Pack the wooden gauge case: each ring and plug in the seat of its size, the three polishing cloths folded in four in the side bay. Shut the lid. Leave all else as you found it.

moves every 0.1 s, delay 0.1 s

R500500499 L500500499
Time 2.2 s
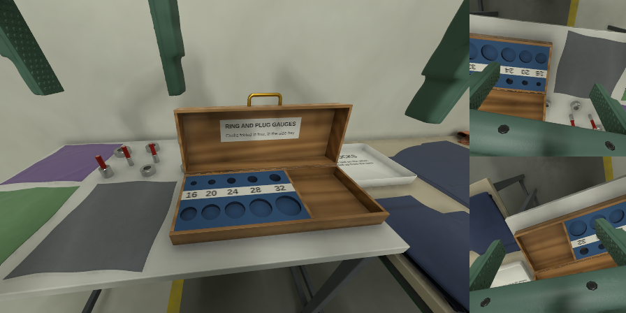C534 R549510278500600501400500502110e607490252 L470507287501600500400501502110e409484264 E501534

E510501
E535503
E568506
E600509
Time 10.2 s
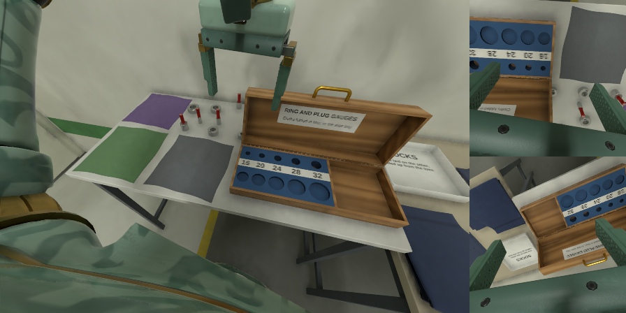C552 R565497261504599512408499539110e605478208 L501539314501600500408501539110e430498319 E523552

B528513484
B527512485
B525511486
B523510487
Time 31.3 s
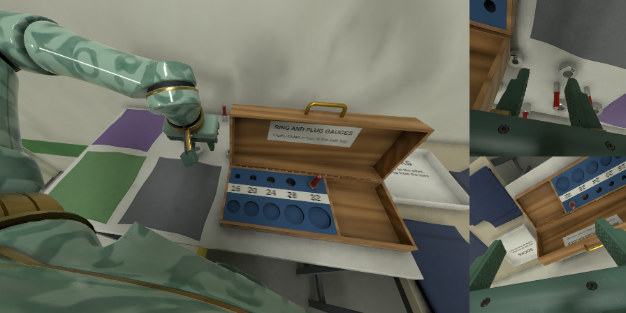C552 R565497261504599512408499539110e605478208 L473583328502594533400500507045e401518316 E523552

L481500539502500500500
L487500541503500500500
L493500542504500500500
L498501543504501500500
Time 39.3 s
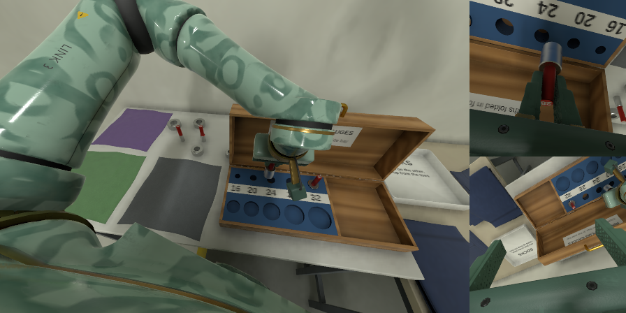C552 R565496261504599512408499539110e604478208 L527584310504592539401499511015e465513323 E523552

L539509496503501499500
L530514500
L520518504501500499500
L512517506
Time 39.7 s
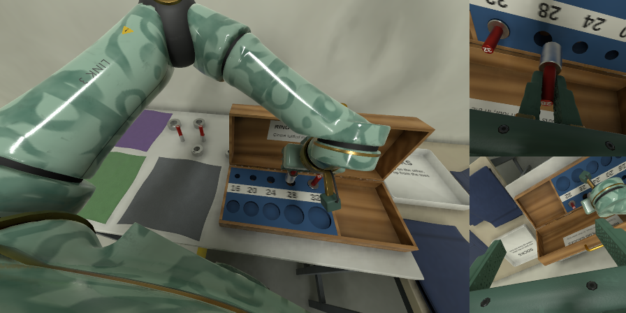C552 R565496261504599512408499539110e604478208 L540590311504591542401499512015e477517319 E523552

L508513505
L504507502
hold
hold
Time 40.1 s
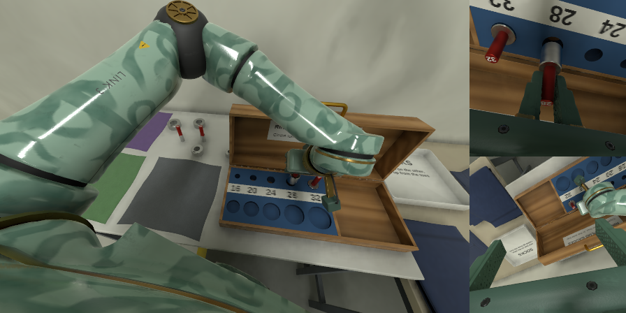C552 R565496261504599512408499539110e604478208 L543594312505591542401500512015e479520319 E523552

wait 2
L500500500
L500501500
L499502500e499506502
L499503500e499506502
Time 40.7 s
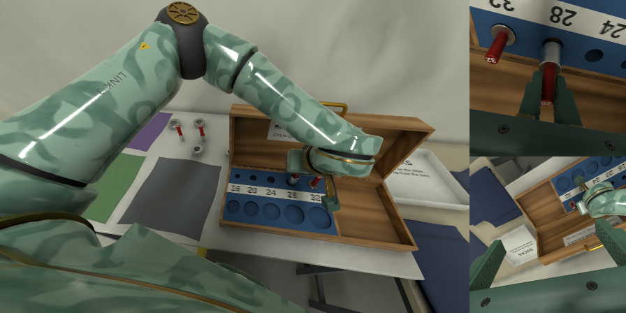C552 R565496261504599512408499539110e604478208 L543595312505591542401500512015e479521319 E523552

L500504500
L500504499
L500504499
L499504499
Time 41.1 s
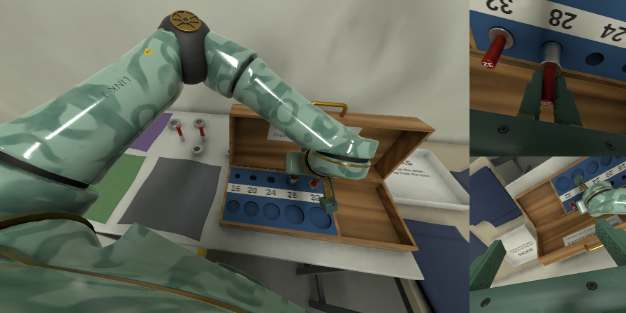C552 R565496261504599512408499539110e604478208 L543597312505591542401500511015e479523319 E523552

L499505499
L500505499
L500505499
L500505499
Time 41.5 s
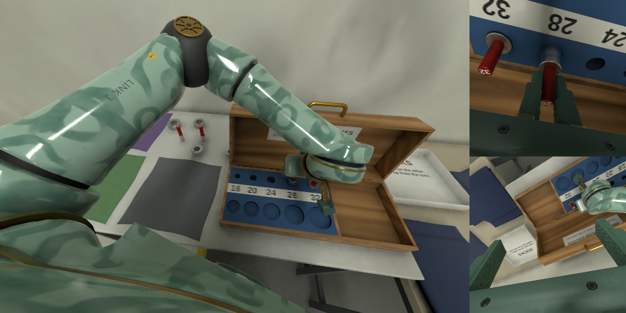C552 R565496261504599512408499539110e604478208 L543599312505590542401500512015e480524319 E523552

L500505499
L500504499
L500504499
L499505499
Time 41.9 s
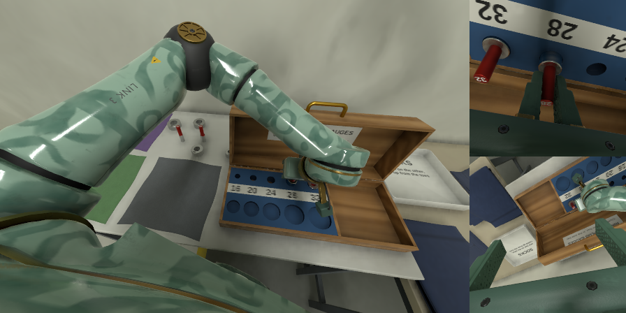C552 R565496261504599512408499539110e604478208 L543602312504590542401500511015e480526319 E523552

L499505499
L500505499
L500505499
L500504499
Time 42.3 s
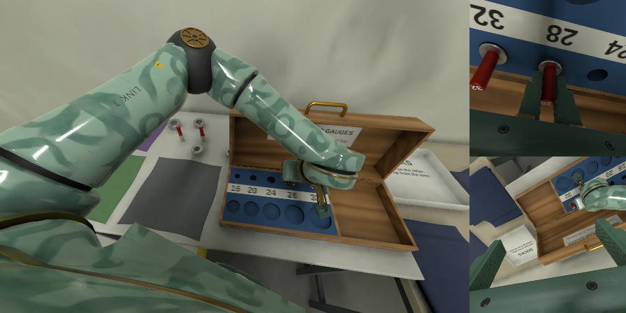C552 R565496261504599512408499539110e604478208 L543604312504590542401500511015e481527319 E523552

L500502499
L500499499
hold
hold
hold
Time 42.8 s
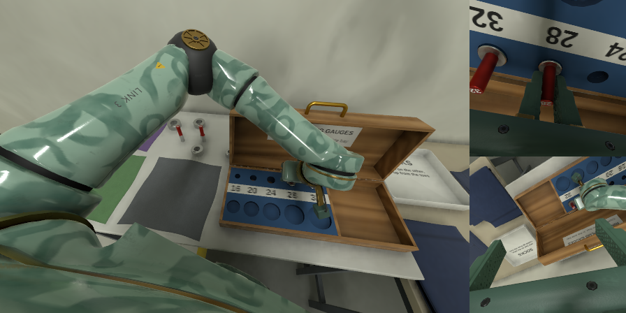C552 R565496261504599512408499539110e604478208 L543604312504590542401499511015e481527319 E523552

hold
hold
L500500499500500500519
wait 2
L499499500
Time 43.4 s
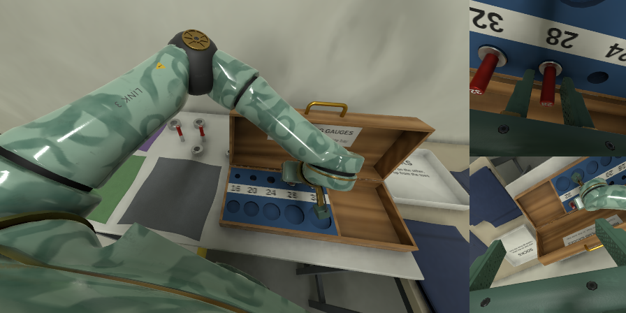C552 R565496261504599512408499539110e604478208 L543605312504590543401499512034e481527319 E523552

hold
hold
hold
L499491498
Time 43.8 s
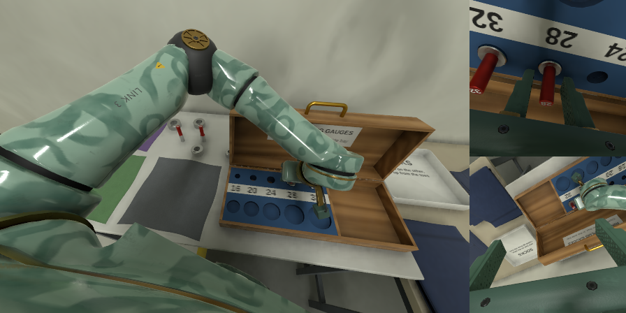C552 R565496261504599512408499539110e604478208 L543604312504590542401500511034e481527319 E523552

L499481496500500499505
L498471493
L494464492499500500504
L483465495
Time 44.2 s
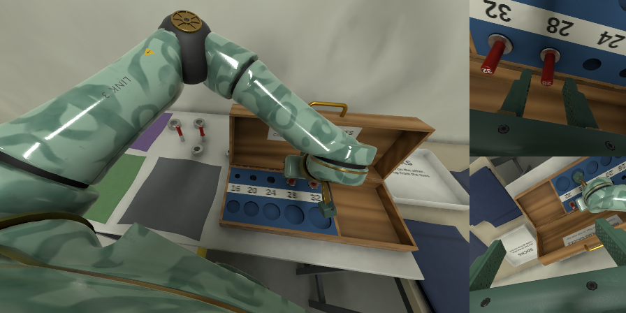C552 R565496261504599512408499539110e604478208 L541593310505591542401501512041e479519319 E523552

L472471498498500501500
L462482503496500501500
L457493508495500501500e456496515
L454498510496500501500e453503515
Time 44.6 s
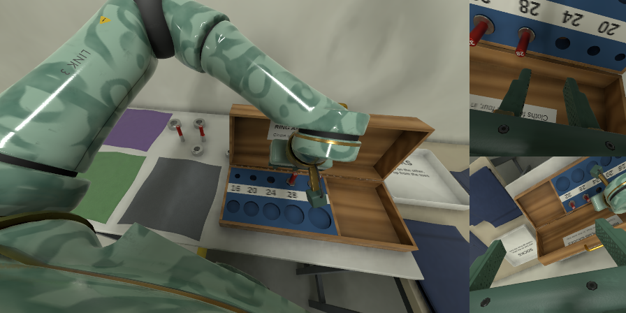C552 R565496261504599512408499539110e604478208 L527585311505592538401501512041e464513324 E523552

L454499509496499501503e452502511
L454500509495499501500
L454500509495500501500
L454500509496500501500
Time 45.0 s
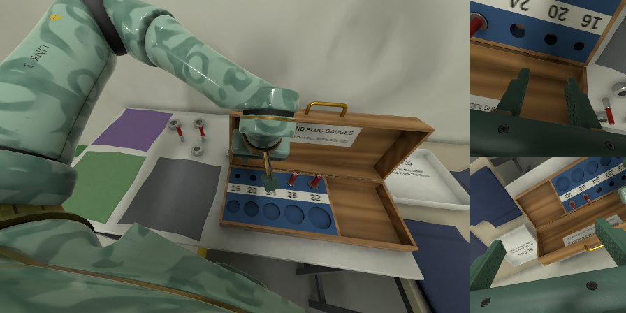C552 R565496261504599512408499539110e604478208 L507585315505595532401501512044e442514327 E523552

L454499510496499501500
L453499511496499501500
L454500512496499501500
L456501515497498501500
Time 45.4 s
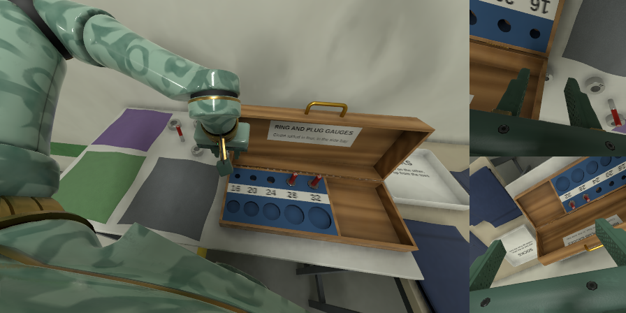C552 R565496261504599512408499539110e605478208 L488584319504596527401502511044e418516324 E523552

L457502519499497501500
L459502522500497501500
L459503524500497501500
L465505529500497501500
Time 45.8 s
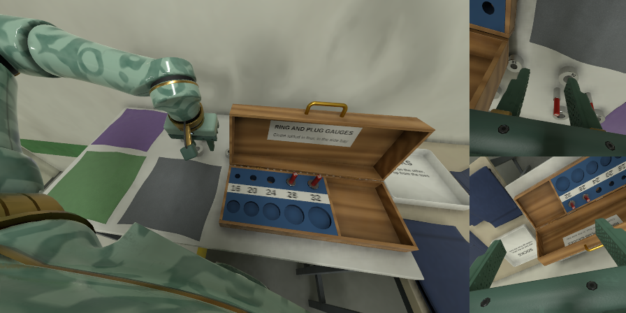C552 R565496261504599512408499539110e605478208 L471585328503597526400502507044e398520315 E523552

L472507536500497501500
L483509542
L493511544
L500512544501499501500
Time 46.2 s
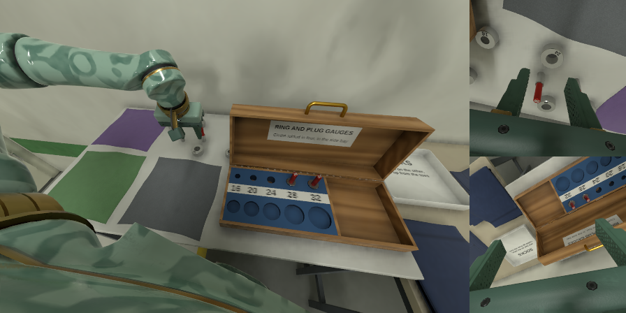C552 R565496261504599512408499539110e605478208 L463589345502597525400501505044e393524312 E523552

L504511543
L504509537
L503508530
L503506523
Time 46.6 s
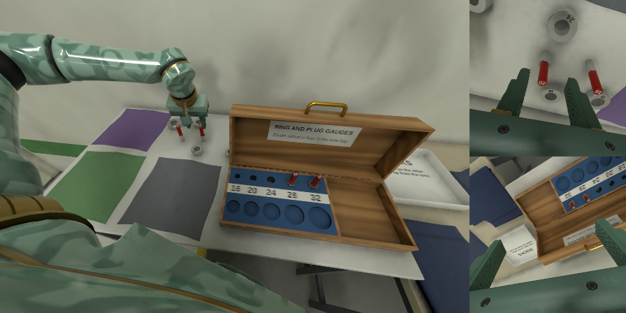C552 R565496261504599512408499539110e604478208 L464593360502597525400501504044e399525317 E523552

L502504516
L501502509
hold
hold
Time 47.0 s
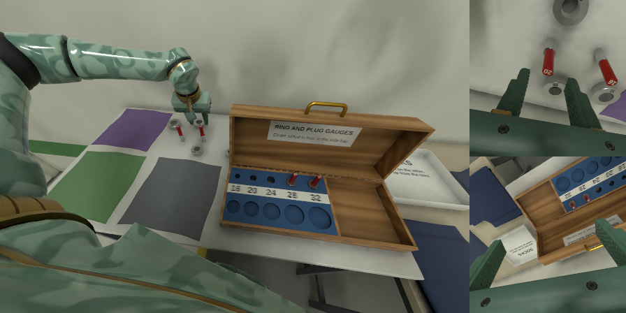C552 R565496261504599512408499539110e604478208 L465594365502597526400501504044e401525318 E523552

hold
L500505500500500500497
L500510501500500500491
L500516502
L500520502500500501495
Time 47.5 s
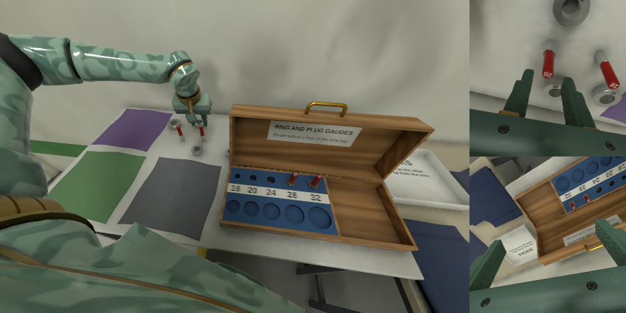C552 R565496261504599512408499539110e605478208 L465597365502597526400501504035e402527319 E523552

L500520502
L500517501
L500512500
L500508500
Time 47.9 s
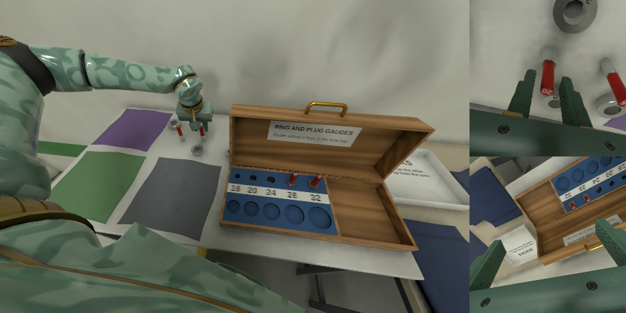C552 R565496261504599512408499539110e604478208 L465605366501597526400500504030e404530320 E523552

L500504500
hold
hold
L500500499500500500470
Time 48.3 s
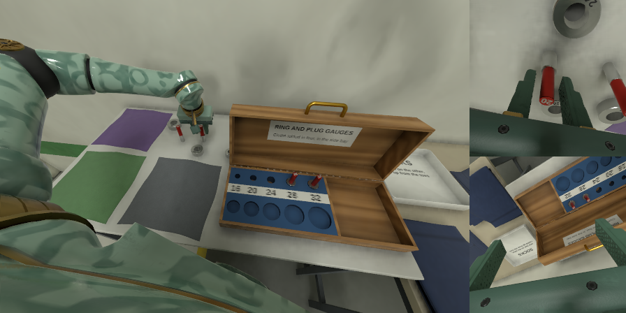C552 R565496261504599512408499539110e604478208 L465607366501597526400500504030e404531320 E523552

hold
hold
L500499500
hold
hold
